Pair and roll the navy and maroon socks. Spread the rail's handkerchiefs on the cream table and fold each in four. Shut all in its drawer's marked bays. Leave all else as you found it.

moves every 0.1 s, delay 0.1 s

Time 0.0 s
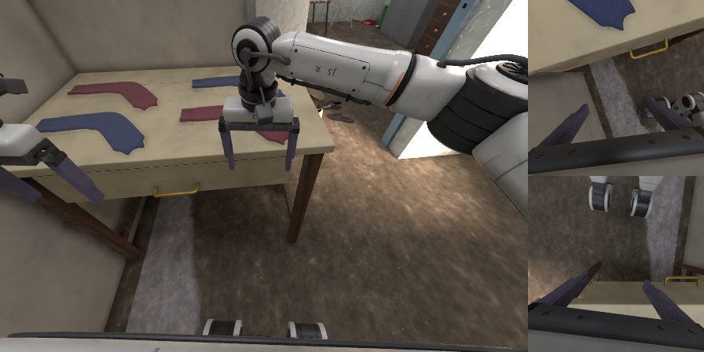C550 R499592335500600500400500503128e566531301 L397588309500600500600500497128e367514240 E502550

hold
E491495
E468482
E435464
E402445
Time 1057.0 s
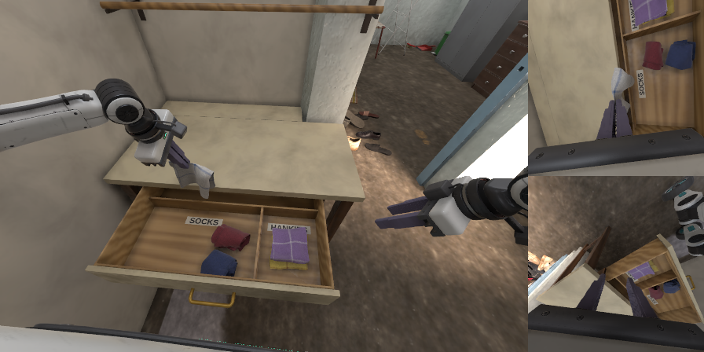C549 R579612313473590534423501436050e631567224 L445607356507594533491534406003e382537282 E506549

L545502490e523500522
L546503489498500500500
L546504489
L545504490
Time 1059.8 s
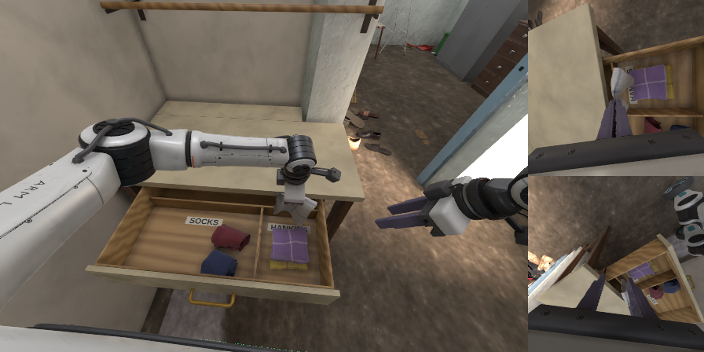C549 R579612313473590534423501436050e631566224 L524630342508595530491530405003e447551307 E506549

hold
hold
hold
hold
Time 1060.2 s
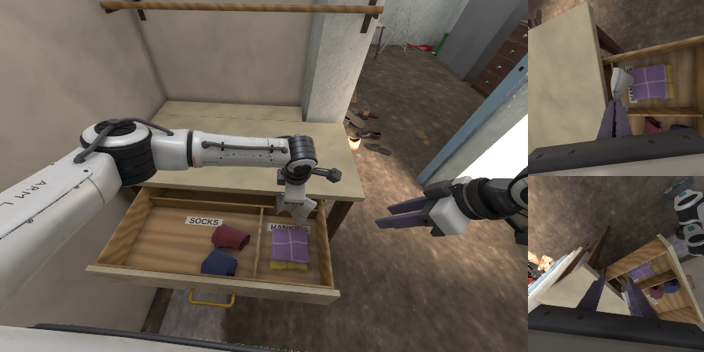C549 R579612313473590534423501436050e631566224 L524630342507595530491530405003e447550307 E506549

hold
hold
L502503500
L504506501501500500500
L505508502
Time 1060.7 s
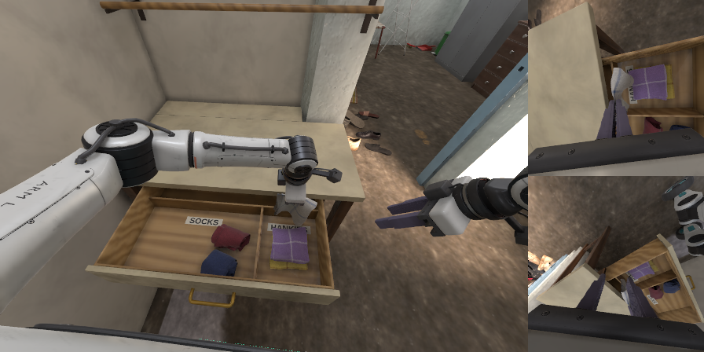C549 R579612313473590534423501436050e631566224 L524631342507595530491530405003e448551307 E506549

L505509502501500500500
L505509502501500500500
L506510502501500500500
L507511504501500500500
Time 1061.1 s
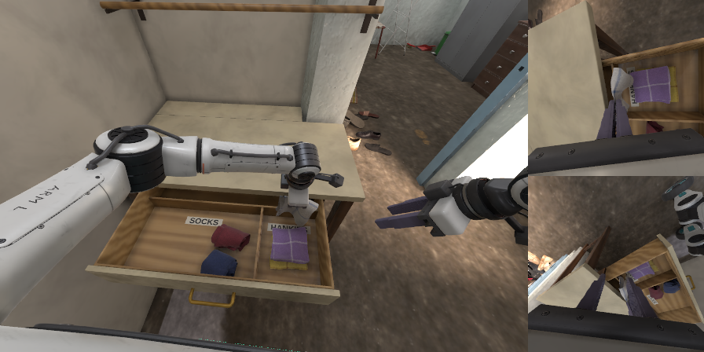C549 R579612313473590534423501436050e631566224 L527635343507595531491532406003e451553306 E506549

L507511504502500500500
L506511503
L504511501501500500500
L499511496
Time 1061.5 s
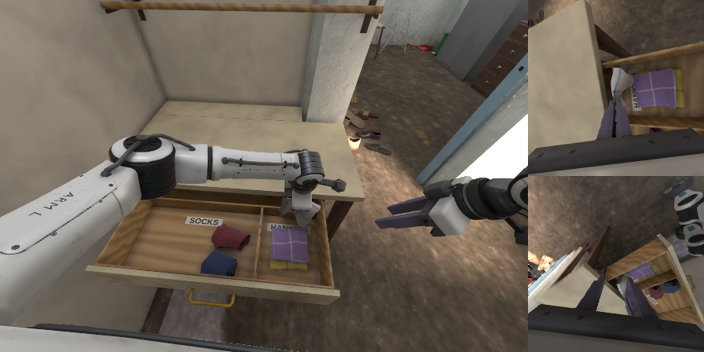C549 R579612313473590534423501436050e631566225 L530640345506594533491534406003e455556304 E506549

L497510489
L494509486
L493507487e492501501
L493507486e492500501
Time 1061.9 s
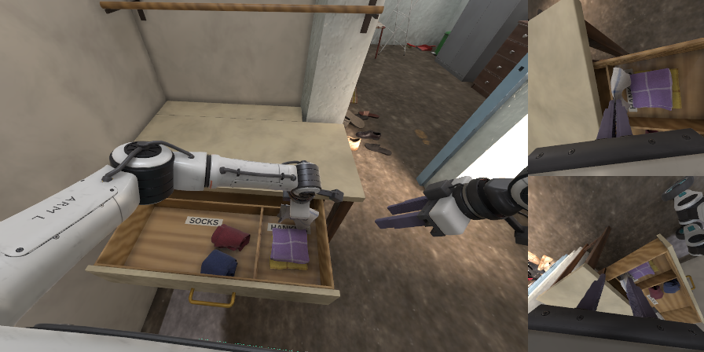C549 R579612313473590534423501436050e631566225 L528644340506594534491534407003e453558304 E506549

L493508486
L492509486499500500500
L492509486498500500500
L494510486
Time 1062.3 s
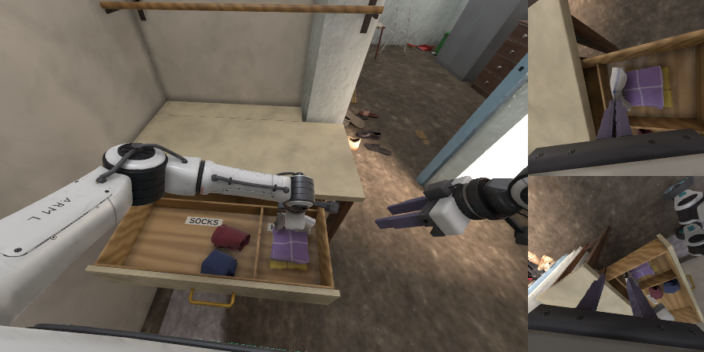C549 R579612313473590534423501436050e631566224 L525648334507594533491534406003e450559304 E506549

L496510486499500501500
L497510485499500501500
L497511485498500500500
L496512487498500500500
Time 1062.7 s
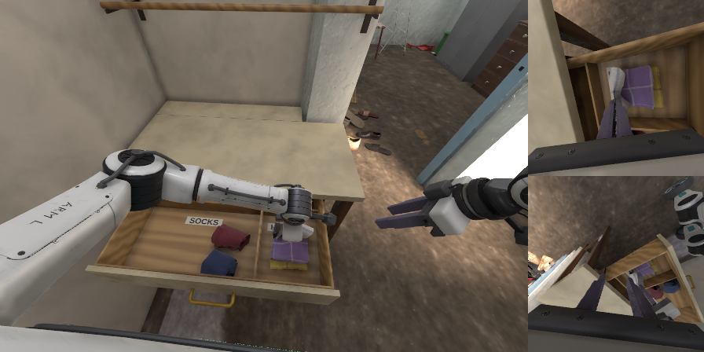C549 R579612313473590534423501436050e631566224 L523652328506595531490532406003e448562303 E506549

L497512487
L498512486498500500500
L499512487498500500500
L499511489498500500500
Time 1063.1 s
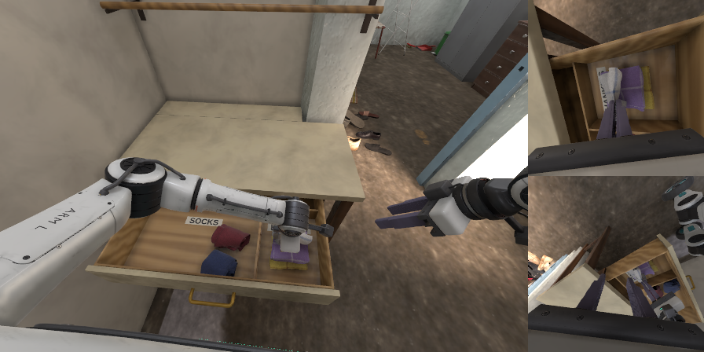C549 R579612313473590534423501436050e631566225 L521657322506596529491529405003e447566302 E506549

L499512489498500500500
L499512489498500500500
L499511489498500500500e502502499
L499511490e502503499
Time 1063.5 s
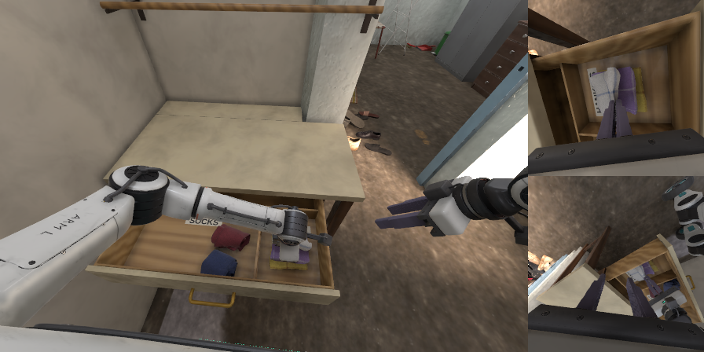C549 R579612313473590534423501436050e631566224 L521663317506596526491527404003e447569300 E506549

L499510491498500500500
L499511491
L499510492498500501500
L499509492498500501500
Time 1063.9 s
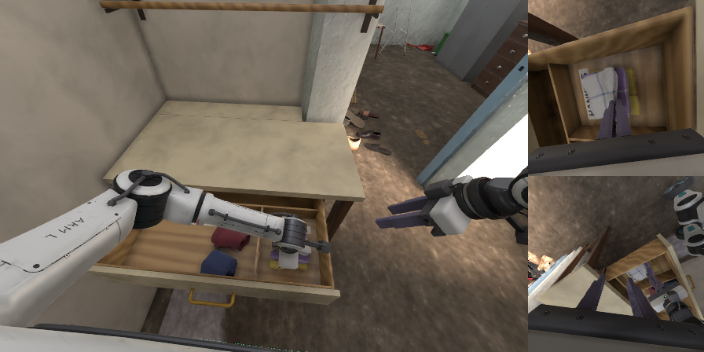C549 R579612313473590534423501436050e631566225 L520667313506597524490525404003e448570300 E506549

L499508493498500500500
L499508494498500500500
L499507496498500500500
L500504497
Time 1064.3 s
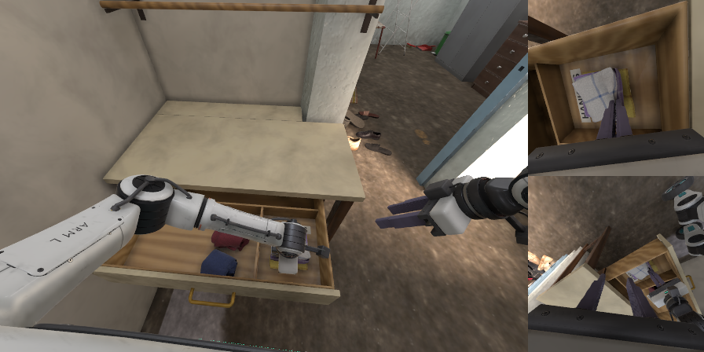C549 R579612313473590534423501436050e631566225 L520671310505598521490522403003e449573298 E506549

hold
hold
hold
L500499499499500500510
L500499499499500500511
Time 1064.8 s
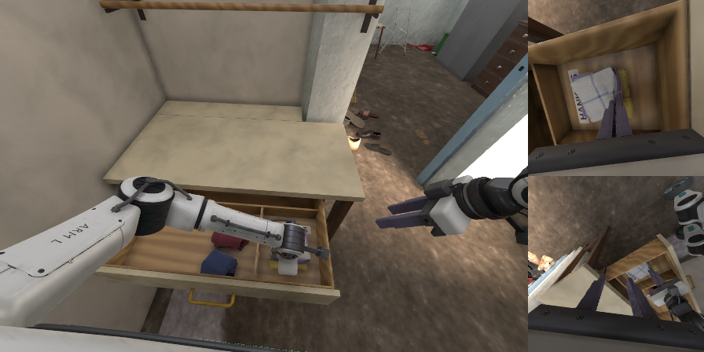C549 R579612313473590534423501436050e631566225 L520671309505598521490521403003e449573298 E506549

hold
L500500499499501500517
hold
L500500499499500500500
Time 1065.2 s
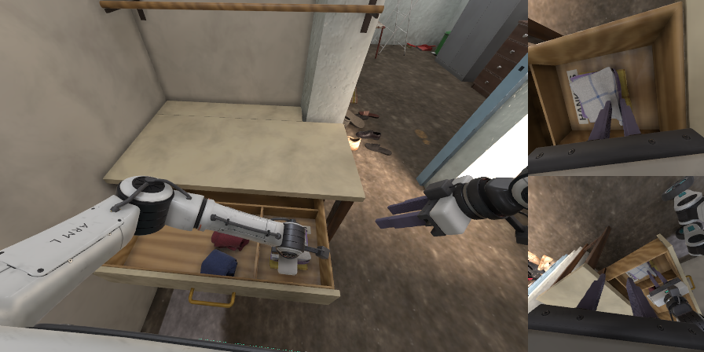C549 R579612313473590534423501436050e631566225 L520671309505598519490520403020e448573298 E506549

hold
hold
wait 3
L500500495499500500500
L500500491497500500500
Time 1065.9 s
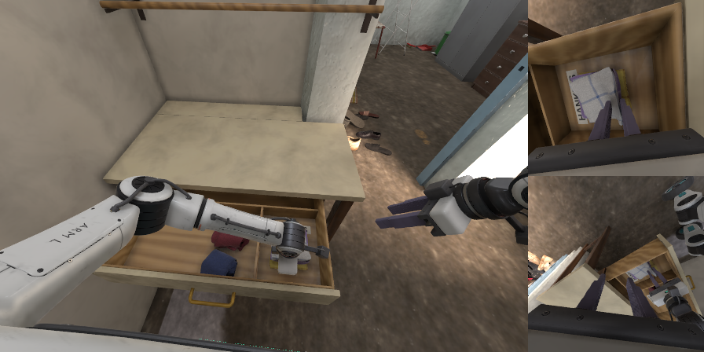C549 R579612313473590534423501436050e631566225 L520671309505598518490519402020e448573298 E506549

L500499490496500500500
L499497490495500501503
L499495493496500501500
L499491497497500500504
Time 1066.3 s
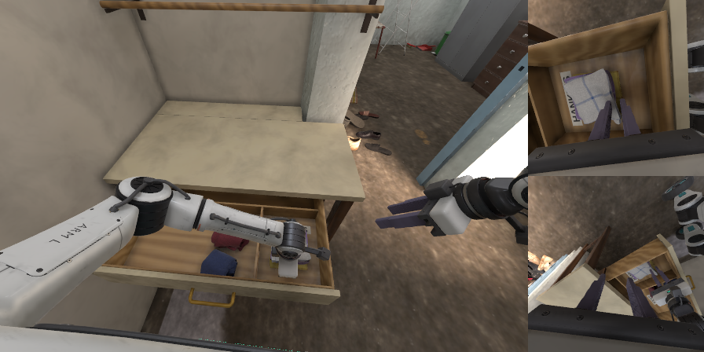C549 R579612313473590534423501436050e631566225 L520671304505599513490513401020e448573298 E506549

L499484498497500500500
L498478499498500500503
L495473501502500500500
L491470502505500500500e488482509
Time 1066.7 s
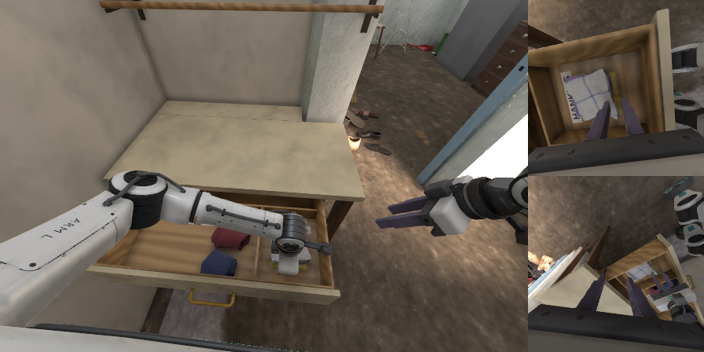C549 R579612313473590534423501436050e631566225 L519664303505599509490509401027e446570300 E506549

L484467503507500500500e483479509
L479465504507500500503e477479508
L478466504506500499500e476481506
L481470503505500500500e480482505
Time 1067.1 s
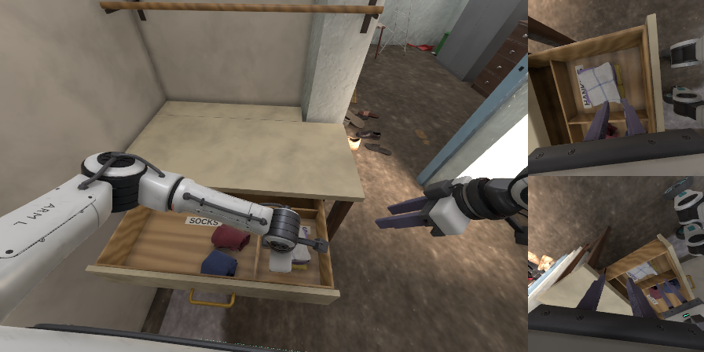C549 R579612313473590534423501436050e631566224 L513650305506598519490519402030e438562304 E506549

L489482502503500500500
hold
hold
L500501500
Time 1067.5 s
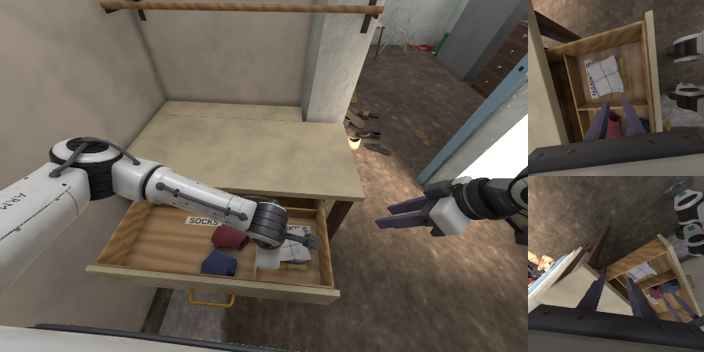C549 R579612313473590534423501436050e631566224 L507641306506597524490524403030e432557305 E506549

hold
hold
L493500502504500499500
L485500505507501497500
L480499505509502496500
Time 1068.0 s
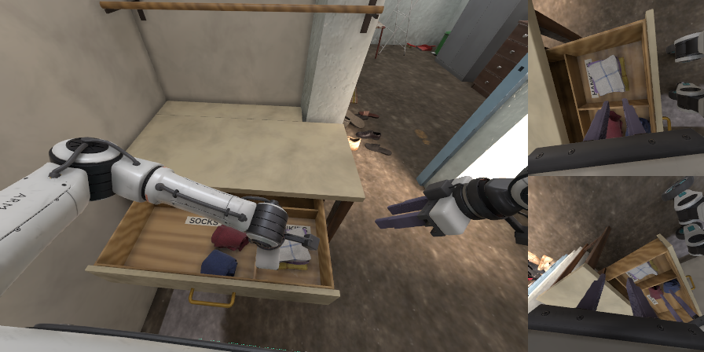C549 R579612313473590534423501436050e631566224 L506641306507596526490526404030e431557305 E506549

L478499504510502495500
L476499503512502495500
L473499502513502495497
L471499501513502494500
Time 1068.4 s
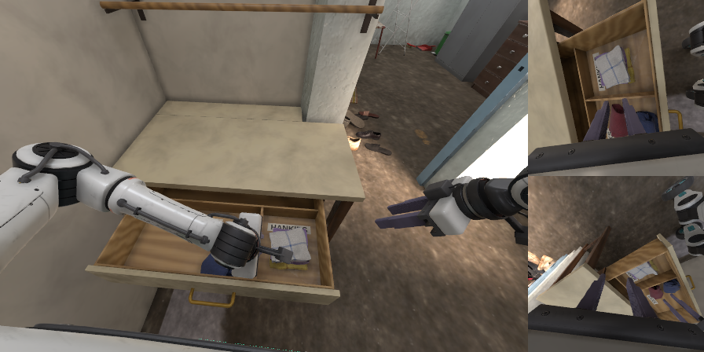C549 R579612313473590534423501436050e631566224 L497641308515590540490542410030e418558302 E506549

L470499499514502494500e463505481
L470498497515503493500e462504477
L469498495515504493500e455508466
L465499490514505493500e445511448
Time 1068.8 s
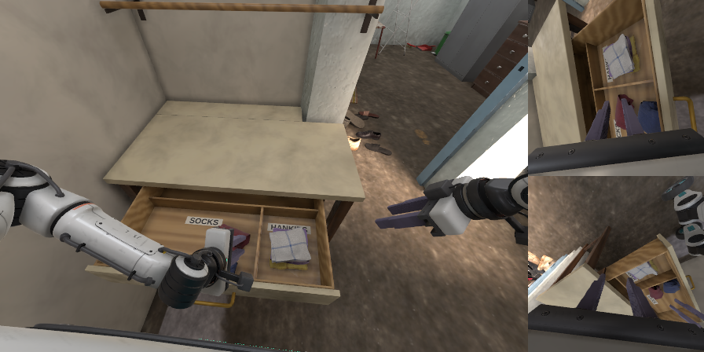C549 R579612313473590534423501436050e631566224 L483640307525578557492560421027e401560293 E506549

L462499484513505493500e442507435
L462499478514506493500e449498431
L464499473514507493500e461490437
L468500466512506494500e473487451
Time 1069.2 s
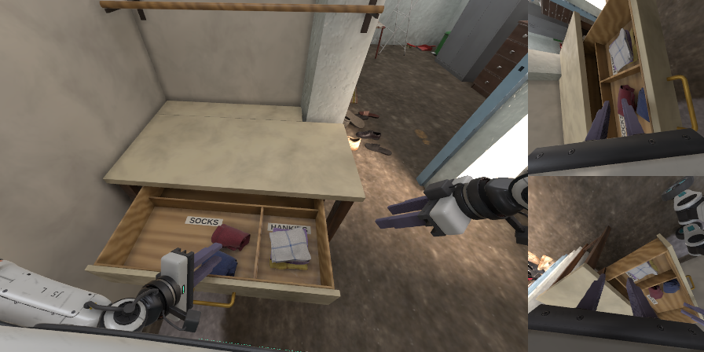C549 R579612313473590534423501436050e631566224 L467640301537562569494576435027e378562267 E506549

L474500462510506495500e484491462
L478500458508505496500
L482502457506505497500
L490509467503504498500e499505489
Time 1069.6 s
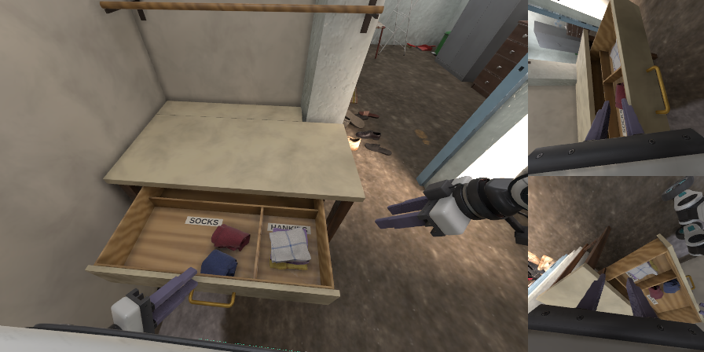C549 R579612313473590534423501436050e631566224 L454641284547549573495585447027e369557249 E506549

L497519478500502499500e504515494
L503533486497501499500
L506542491495500500500
L508539495494499501500
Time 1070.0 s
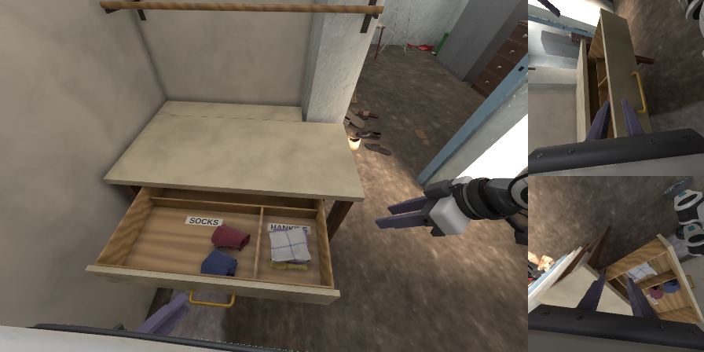C549 R579612313473590534423501436050e631566225 L452649272551547572495585448027e370564247 E506549

L508531497494499502500
L508525500496500502500
L509521501496500501500
L509517502496499501500
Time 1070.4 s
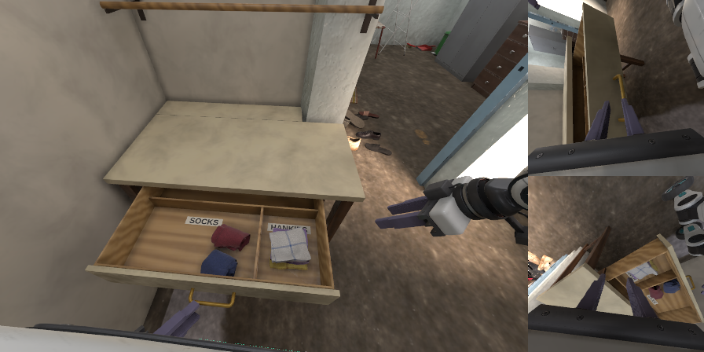C549 R579612313473590534423501436050e631566225 L455664271550552569494581442027e376574248 E506549

L508513503497499501500
L505507502
hold
hold
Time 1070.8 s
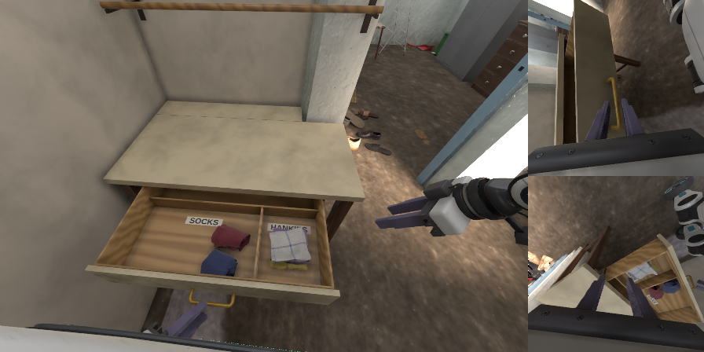C549 R579612313473590534423501436050e631566224 L459670272549556567494579439027e379578249 E506549

R490504500498503500503 L500500501
R479508499497506499505
R473511500496507498500 L501501502
R470513500495508497508 L502501502
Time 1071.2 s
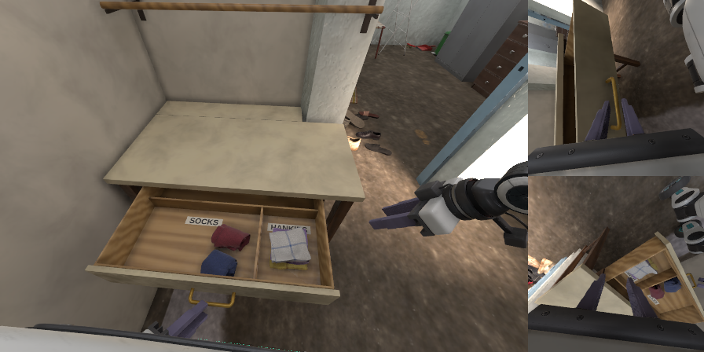C549 R575614313475591533420500440050e629570228 L459670272549556567494579439027e379578250 E506549

R467516499495509497500 L502502502
R466518499495510497512 L501502502
R465521499494510497500 L501502502e502501505
R464523498494510497514 L502502503
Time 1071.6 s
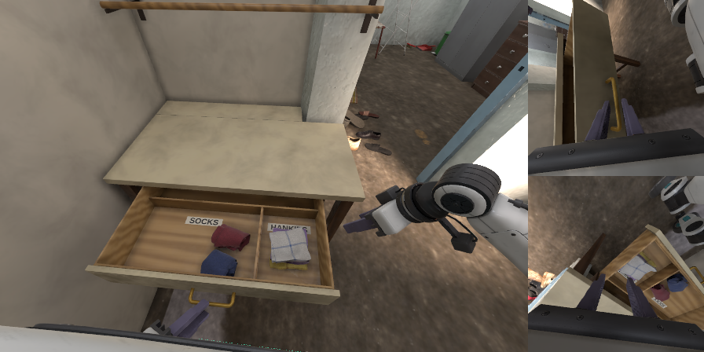C549 R560621313483594529413499451051e619581240 L459670273549556567494579439027e379578250 E506549

R464526498494511497500 L502502504
R465528497493512497500 L502502503
R463532496493511498500 L502503503
R462536496493510499500 L502503503
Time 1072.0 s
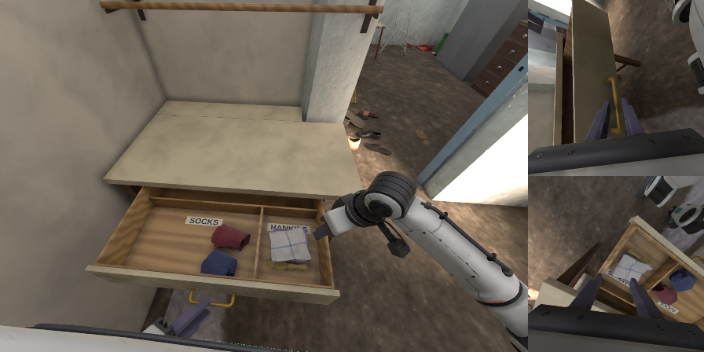C549 R545632312492597521406500467065e603591250 L460671274549556567494579439027e380579251 E506549

R464539496494510499500 L503503504
R467539495494511499503 L503503504
R475537495494510499500 L503503503
R484533497495508499500 L502502503
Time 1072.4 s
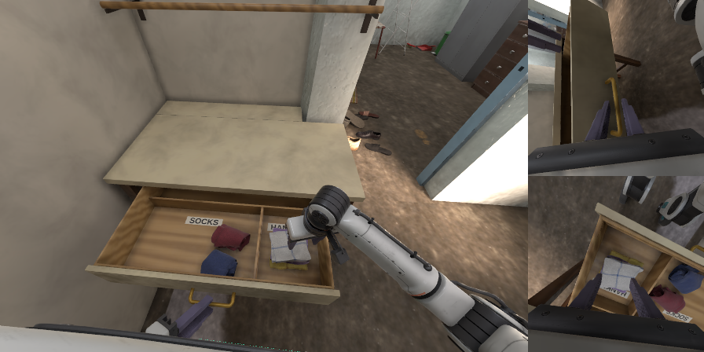C549 R529649310497599512401499483065e586599254 L462673276549556567494579439027e382580252 E506549

R492528499497505499500 L502502503
R497523499 L502503503
R499520499 L502502502
R500517499 L502501502499500500497
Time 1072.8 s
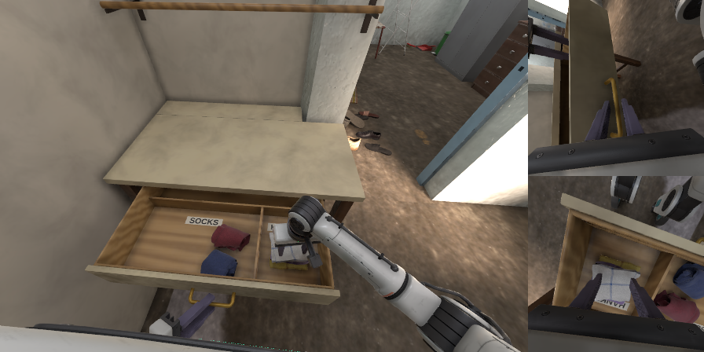C549 R524662309500600506400500491067e579601254 L462674277549556567494579439027e382581252 E506549

R500513500 L501501502
R500510500 L501501501
R500506500
L500500500
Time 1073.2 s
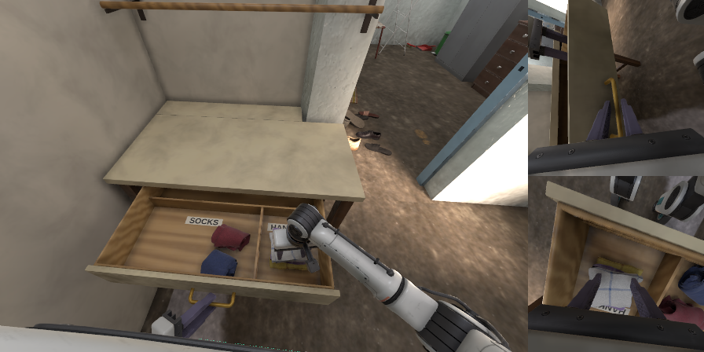C549 R524668309500600507400500491068e578602252 L463674278549556567494578438024e383581253 E506549

hold
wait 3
R500502500 L500500500501500500497
R500504500 L500500500501500500493
R500505500
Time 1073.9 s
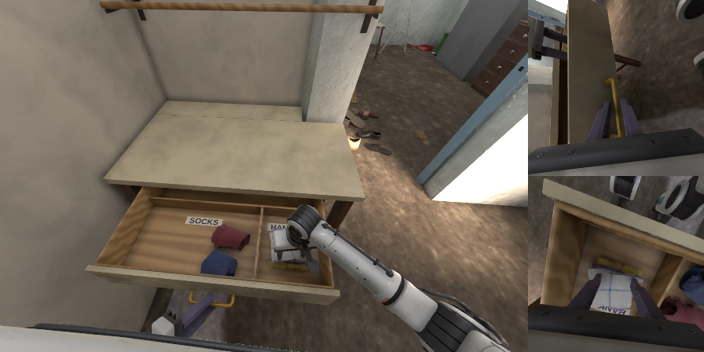C549 R524669309499600507400500491068e578602252 L463674278549556567494579439024e383581253 E506549

R500506500 L500500500500500500495
R500507500
R500508500 L500500500500500500496
R500508500
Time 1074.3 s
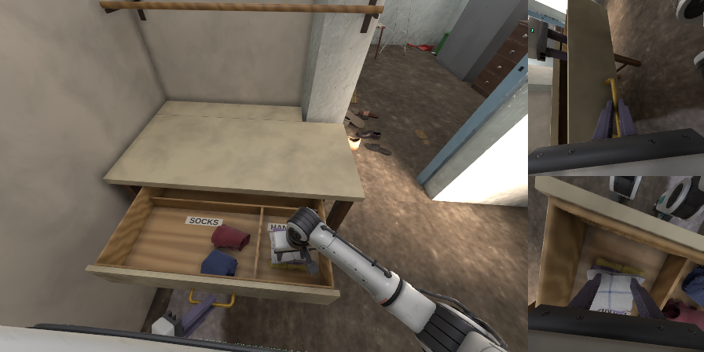C549 R524672309499600507400500491068e578603252 L463674278549556567494579439012e383582253 E506549

R500507500 L500499501500501500495
R500507500
R500507500 L500500501501501500495
R500506500
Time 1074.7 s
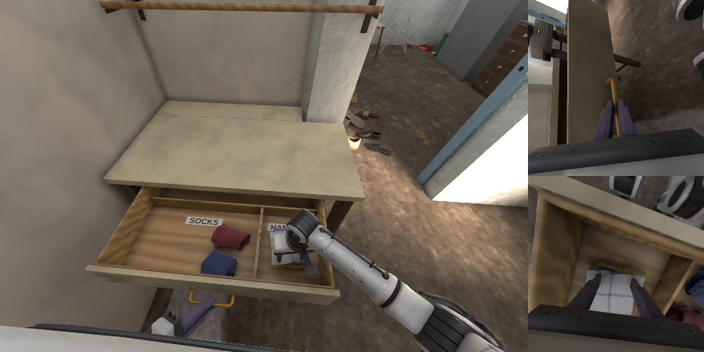C549 R524675309499600507400500491068e577603251 L463675278549556567494578438010e383582253 E506549

R500505500
hold
hold
hold
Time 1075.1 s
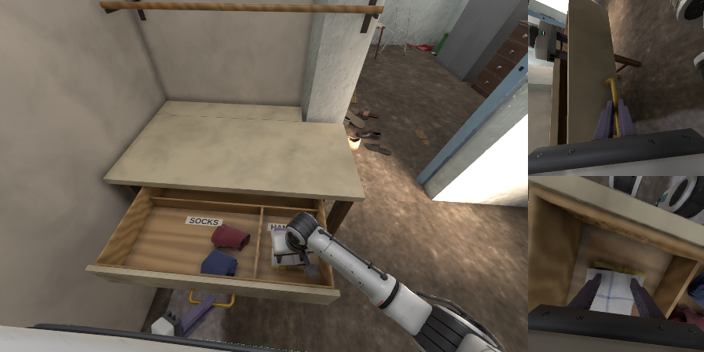C549 R524677309499600507400500491068e577603251 L463675278550555567495579439010e383582253 E506549

hold
hold
R501501500
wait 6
R500502500
R500503500
R500503500
R500503500
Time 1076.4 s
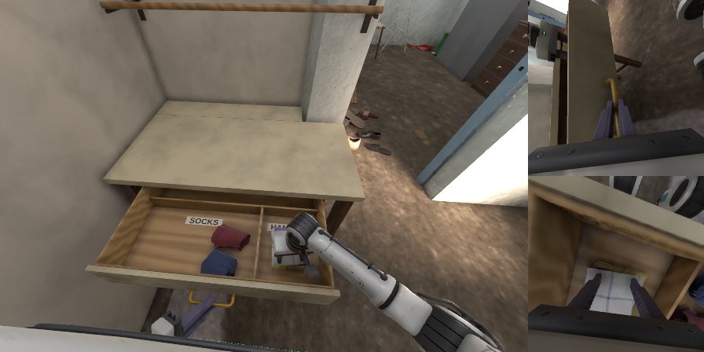C549 R524677309499600507400500491068e577603251 L463675278550555567495579439010e383582253 E506549

R500503500
R500503500
R500503500
R500503500
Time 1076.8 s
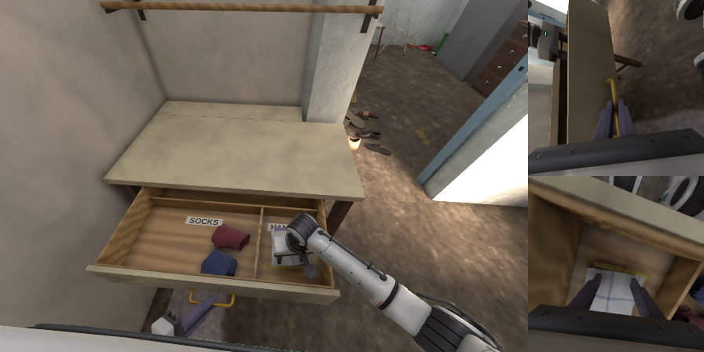C549 R524678309499600507400500491068e577603251 L463675278550555567495579439010e383582253 E506549

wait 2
R501502500500500500500
R501500500
R501497500
R501493500
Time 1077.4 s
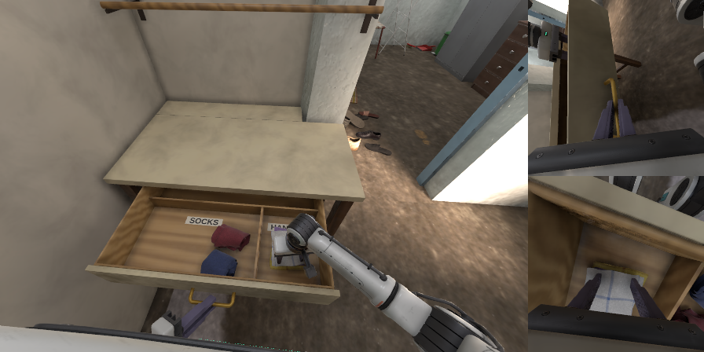C549 R524678309499600507400500491068e577603251 L463675278550555567495579439010e383582253 E506549

R500488500
R500483501
R500479501
R501475500501499500500
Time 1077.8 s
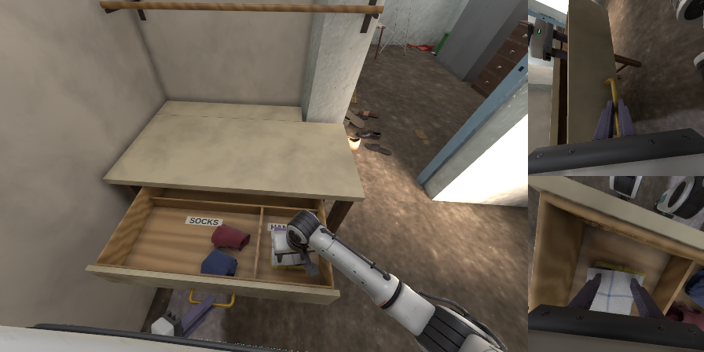C549 R524673309499600507400500491068e578603251 L463675278550555567495579439010e383582253 E506549

R502471500502498500500
R505464501503497501500
R510456501505495501500e520492503
R516452500506494501500e525490502
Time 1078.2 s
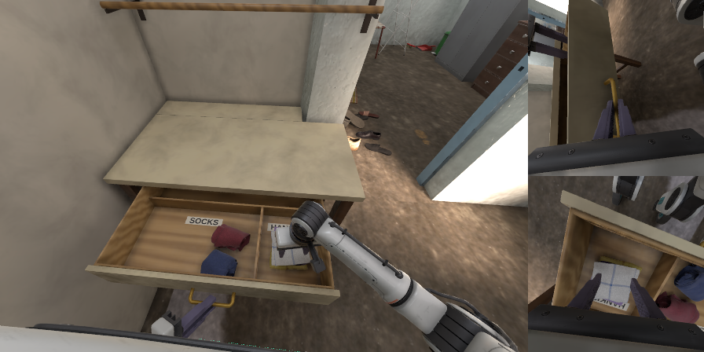C549 R525660309498599510401499488068e582601252 L463675278550555567495579439010e383582253 E506549

R520452499506494501500e526489500
R523456499506494501500
R525463499506494501500
R528470498505493501500
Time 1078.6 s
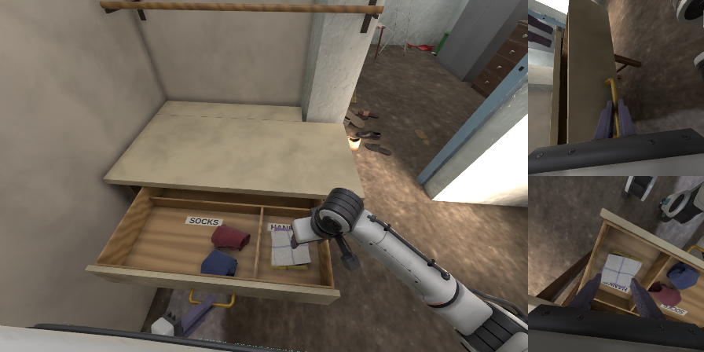C549 R534639309495598520402499479068e593597251 L463675278550555567495579439010e383582253 E506549

R531473497505493502500
R534476496505494502500
R536479495505494501500
R537483495504494501500
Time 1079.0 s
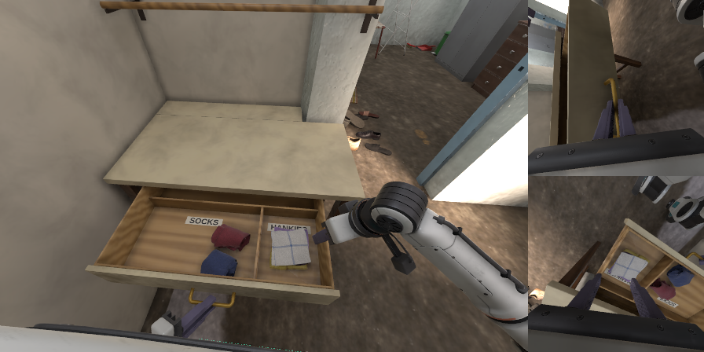C549 R547626308490595528405499469068e608590245 L463675278550555567495579439010e383582253 E506549

R536486495504495501500
R534489495503496501500
R531492496503496501500
R522494497502497501500
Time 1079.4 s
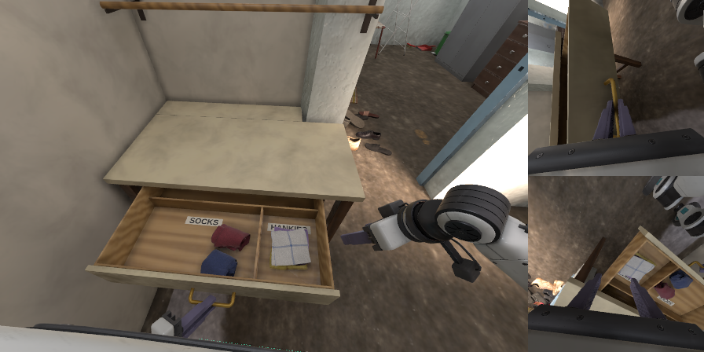C549 R563620305486593533408499462068e623579232 L463675278550555567495579439010e383582253 E506549

R509498499501499500500
R502500500
hold
R500500500
